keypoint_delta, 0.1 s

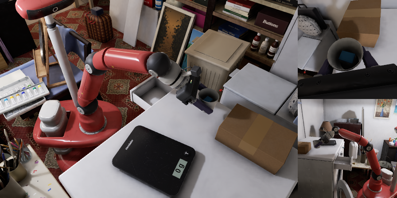R 202 590 535, 79 56 -24, -29 0 -96, 63. Camera 1511, -1 73 69, 100 1 0

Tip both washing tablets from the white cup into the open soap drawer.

R500500499498499495502499507
